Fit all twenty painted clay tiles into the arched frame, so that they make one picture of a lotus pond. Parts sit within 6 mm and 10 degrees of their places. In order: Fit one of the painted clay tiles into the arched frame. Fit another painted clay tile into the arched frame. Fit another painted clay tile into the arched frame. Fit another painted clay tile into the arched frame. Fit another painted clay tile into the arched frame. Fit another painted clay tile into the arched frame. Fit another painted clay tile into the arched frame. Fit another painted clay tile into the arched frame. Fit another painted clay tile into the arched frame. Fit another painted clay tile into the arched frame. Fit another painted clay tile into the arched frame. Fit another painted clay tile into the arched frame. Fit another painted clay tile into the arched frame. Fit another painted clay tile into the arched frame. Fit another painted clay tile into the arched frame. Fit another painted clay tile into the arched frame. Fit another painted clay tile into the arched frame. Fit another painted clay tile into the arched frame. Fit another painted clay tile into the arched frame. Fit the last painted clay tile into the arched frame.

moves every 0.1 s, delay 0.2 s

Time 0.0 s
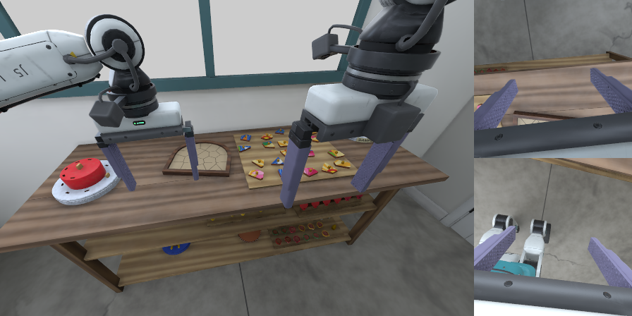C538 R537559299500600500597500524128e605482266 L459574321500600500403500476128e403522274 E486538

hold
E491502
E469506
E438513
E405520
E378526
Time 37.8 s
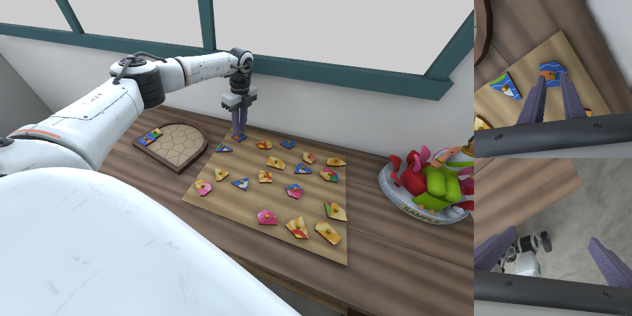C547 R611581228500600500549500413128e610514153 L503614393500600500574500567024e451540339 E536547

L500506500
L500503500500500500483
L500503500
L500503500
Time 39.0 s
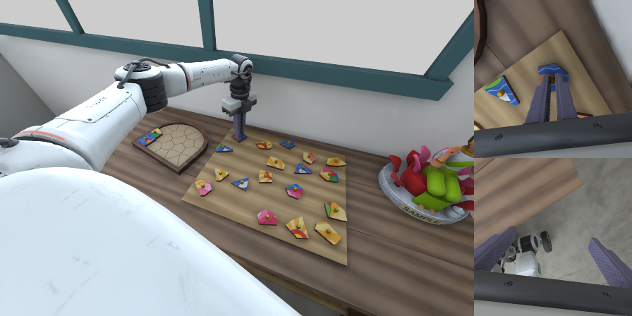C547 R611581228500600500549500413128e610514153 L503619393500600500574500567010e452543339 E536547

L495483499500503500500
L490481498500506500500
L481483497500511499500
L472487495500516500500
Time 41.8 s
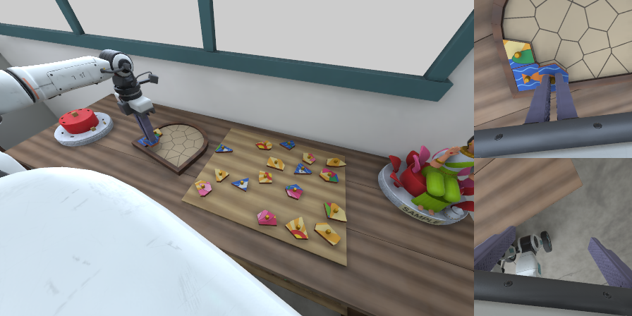C547 R611582228500600500549500413128e610515153 L419611379499600500581500442010e388537310 E536547

L500510500
L500511501
L500510501
L499508500
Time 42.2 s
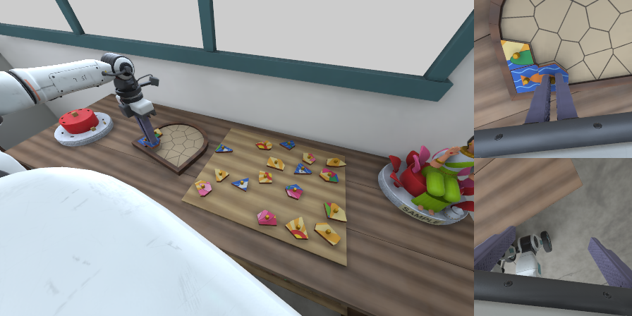C547 R611582228500600500549500413128e610515153 L419614379500600500581500442010e388537311 E536547

L499506500
L499504500
L499503499
hold
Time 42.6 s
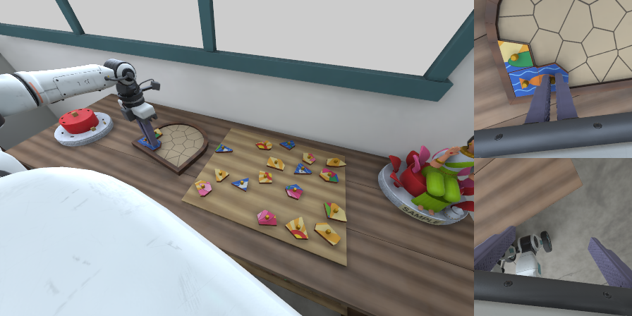C547 R611582228500600500549500413128e610515153 L419617379500600500581500442010e389537311 E536547

L500500500
hold
hold
L500500500500501500514
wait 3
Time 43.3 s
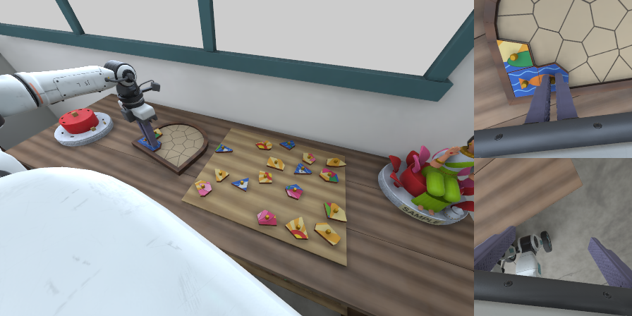C547 R611582228500600500549500413128e610515153 L418618379500600500581500442010e389538311 E536547

hold
hold
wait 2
L500493500
L501486500
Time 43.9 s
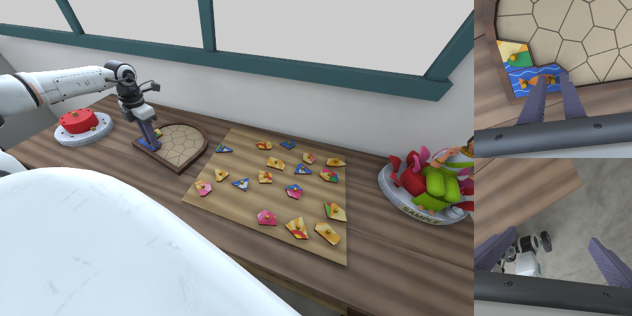C547 R611582228500600500549500413128e610515153 L418618379500600500581500441024e389538311 E536547

L505484498500502500500
L511486495500504500500
L522489491500508500500
L531493487500511500500
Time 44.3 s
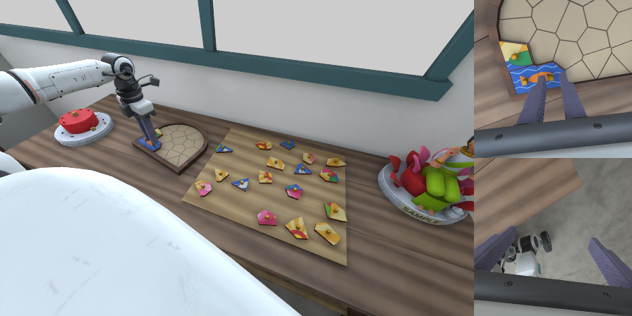C547 R611582228500600500549500413128e610515153 L419613378500600500580500440024e388537311 E536547

L541496484500512500500
L547499481500513500500
L550501480499513500500
L550500480499512499500
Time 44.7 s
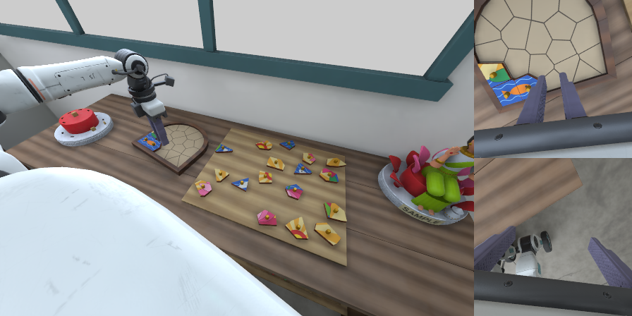C547 R611582228500600500549500413128e610515153 L435610372500600501569501427024e389537312 E536547

L550500479499512499500
Re499500500 L550500479500513500500e520499519
L550500480500513500500
L550499480500512499500
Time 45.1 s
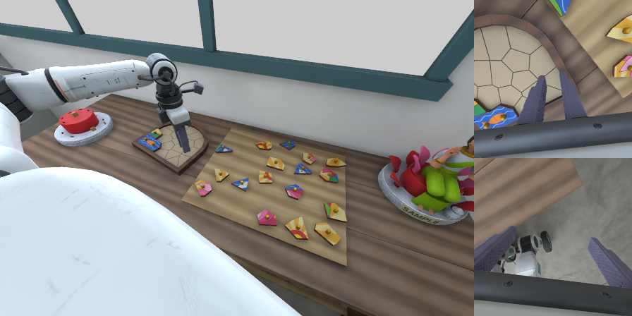C547 R611582228500600500549500413128e610515153 L454610364500600500556500417024e395538318 E536547

L550501479499512499500
L550501480499512500500
L550500480500513500500
L550500480500513499500e539498519
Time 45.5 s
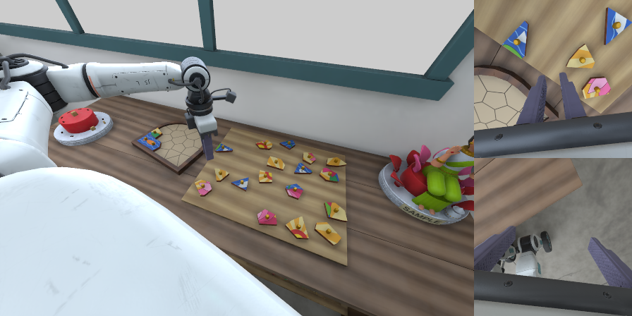C547 R611581228500600500549500413128e610514153 L477609355500600500539500408024e407537327 E536547

L550500479500512499500e541497516
L550499480500512499500e544498514
L549500480500513500500
L549500480500513500500
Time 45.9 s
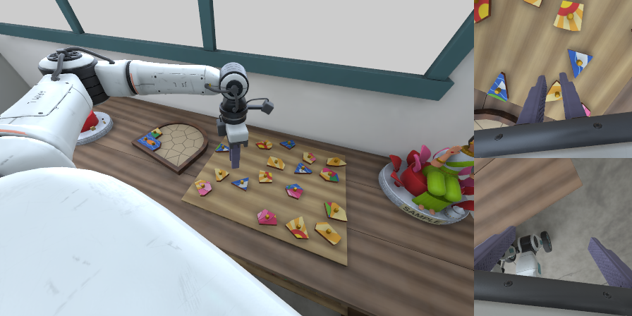C547 R611581228500600500549500413128e610514153 L501609345500600500518500402024e425537336 E536547

L550502480500512499500
L550503480500512499500
L549504480500513499500
L547506481500513499500
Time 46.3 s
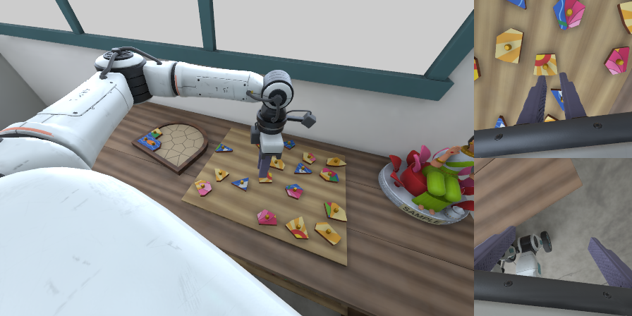C547 R611581228500600500549500413128e610514153 L521610337499600500501500400024e446537339 E536547

L540506484500512499500
L531506488500511499500
L520505493500509499500
L511503496500505499500
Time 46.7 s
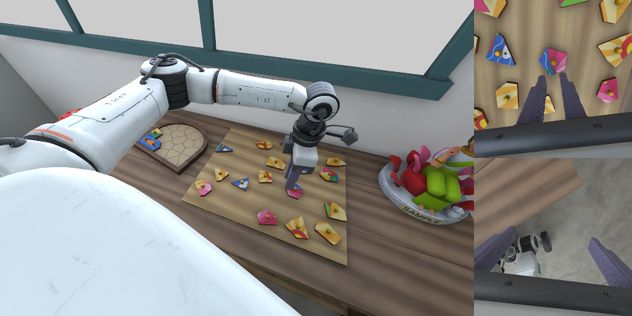C547 R611581228500600500549500413128e610514153 L542612328499600500480500402024e466539337 E536547

L504501498500502500500
hold
hold
hold
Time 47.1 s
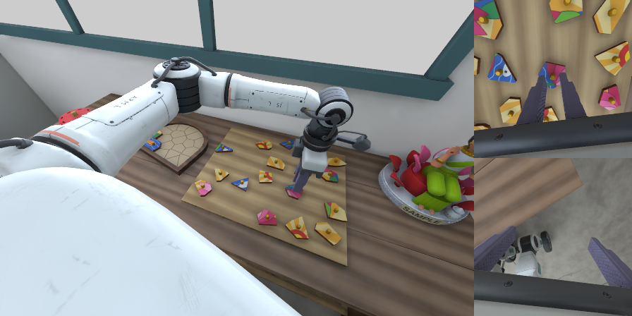C547 R611581228500600500549500413128e610514153 L547613326500600500473500404024e473540336 E536547

L500505500
L500509500
L500511500
L500510500
L500507500
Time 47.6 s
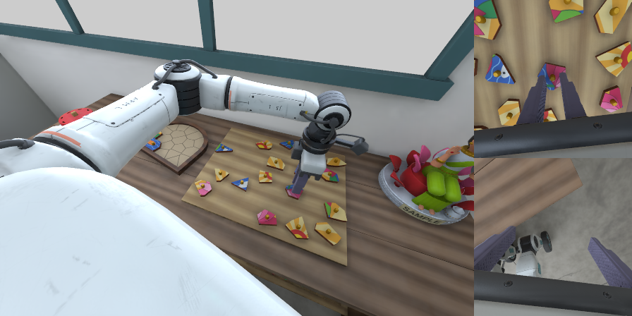C547 R611581228500600500549500413128e610514153 L546615326500600500473500404024e473541336 E536547

L500503500500500500484
L500502500
L500503500
hold
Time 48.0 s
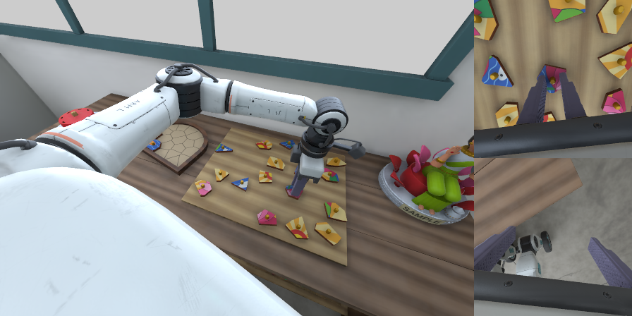C547 R611581228500600500549500413128e610514153 L547618326500600500473500404024e473543335 E536547

L499501500500500500496
hold
L500501500500500500496
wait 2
L500495500
L499488500
L497483502500497500500
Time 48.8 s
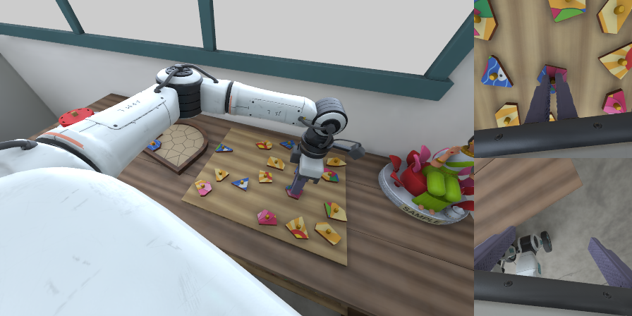C547 R611581228500600500549500413128e610514153 L547619326500600500473500404010e473543335 E536547

L493482503500493500500e492488503
L487484506500488500500e486487505
L481486509500483500500e480490506
L476488511500481500500e475495506
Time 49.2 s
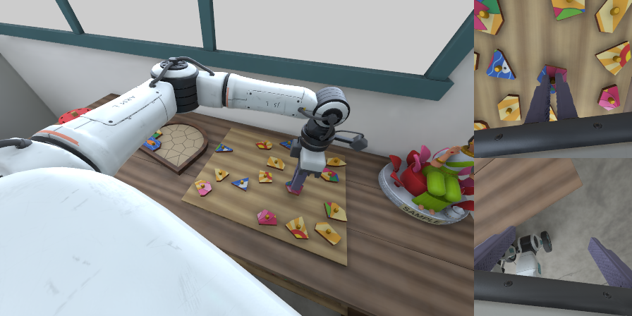C547 R611581228500600500549500413128e610514153 L545613327500600500478500403010e471539336 E536547

L473490513500481500500
L471496513500482500500
L471498514499482500500
L470499514499481501500
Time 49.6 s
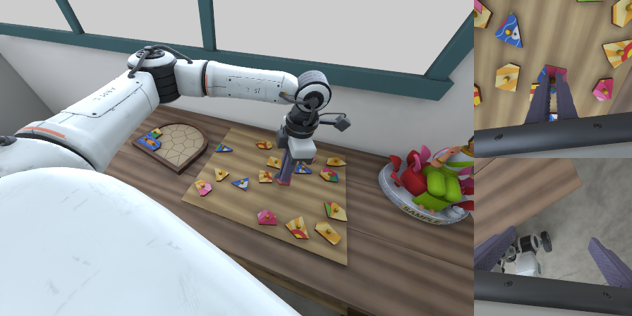C547 R611581228500600500549500413128e610514153 L535607332500600500505500400010e460536339 E536547

L470500513500481501500
L470500513500482501500
L470500514500482500500
L470500514500481500500
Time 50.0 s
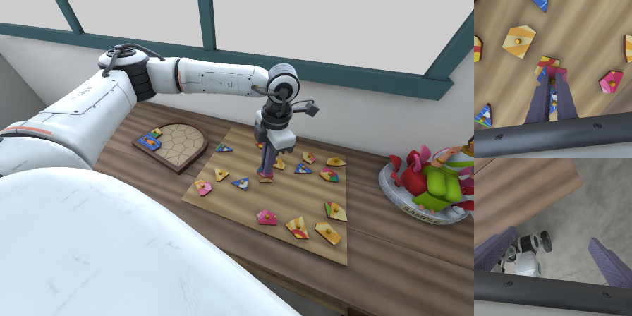C547 R611581228500600500549500413128e610514153 L522607338500600500533500406010e447536339 E536547

L471500514500481501500
L471500514500482501500
L470500514500482500500
L470500514500482500500
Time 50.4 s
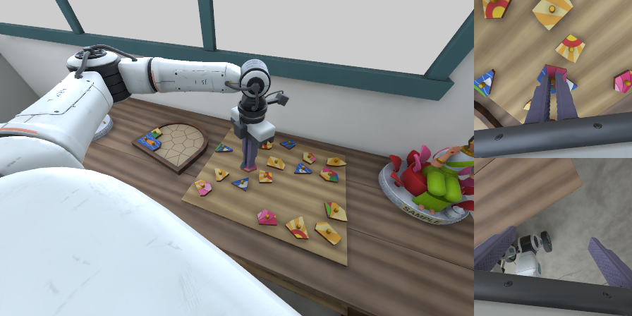C547 R611581228500600500549500413128e610514153 L509607344500600500558500419010e434537338 E536547

L470500513500482501500
L470500514500481501500e476497492
L471500514500481500500e477497491
L471500514500482500500e478499490
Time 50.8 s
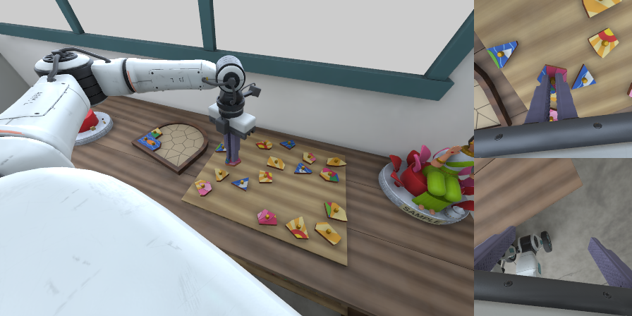C547 R611581228500600500549500413128e610514153 L496607350500600500579500438010e422537335 E536547

L470500514501482501500e479501488
L470499514501481501500e480501489
L471499514500481500500e481500488
L471499514500482500500e482499489
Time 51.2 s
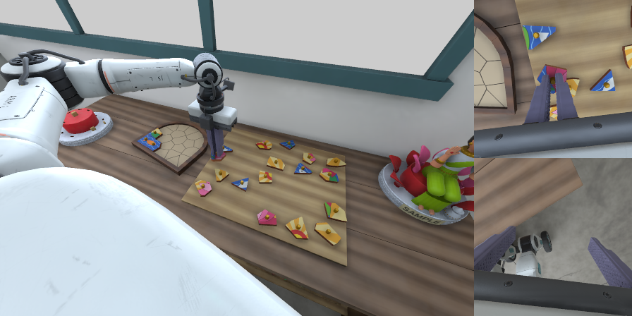C547 R611582228500600500549500413128e610514153 L484607355500600500591500460010e412537330 E536547

L471500513500482500500
L470500514500481501500
L470500514500481501500
L471500514500482500500
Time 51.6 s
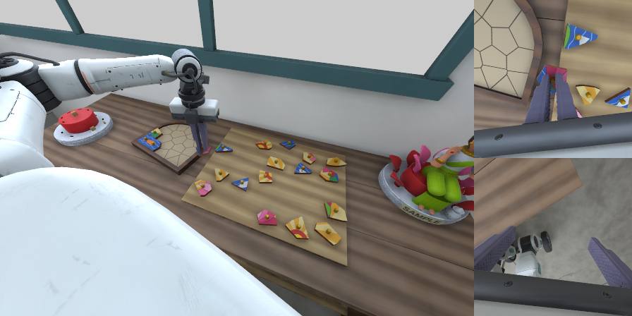C547 R611581228500600500549500413128e610514153 L469607362500600500600500491010e404537325 E536547

L470500513500482500500
L470500513500481500500
L471500514501481500500
L471500514501482501500
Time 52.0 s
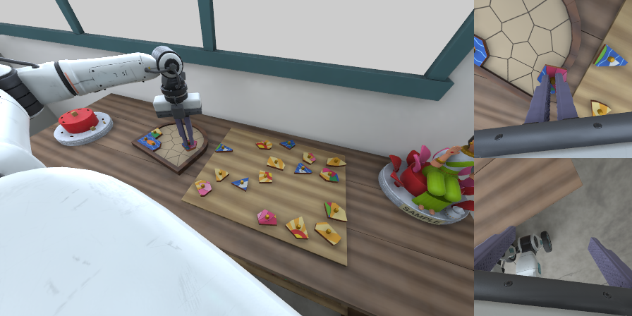C547 R611581228500600500549500413128e610514153 L456607368500600500598500519010e398537321 E536547

L470501514500482501500
L471504514500482500500
L472506513500481500500
L477506511501481500500
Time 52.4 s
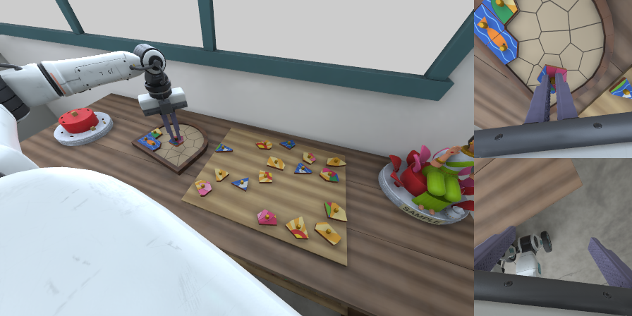C547 R611581228500600500549500413128e610514153 L443607374500600500589500546010e395537317 E536547

L483505509501483500500
L488504505500488501500
L493503503500493501500
L497502501500497500500
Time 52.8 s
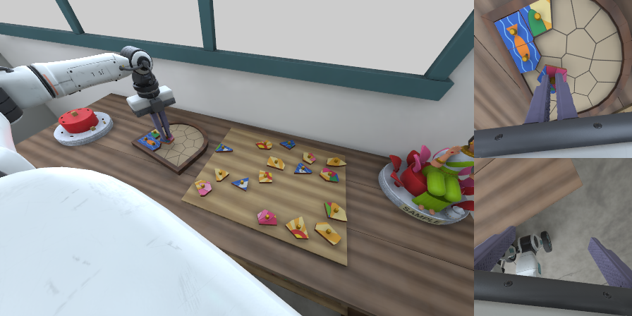C547 R611581228500600500549500413128e610514153 L433610379500600500572500569010e393537316 E536547

hold
hold
hold
L500504501
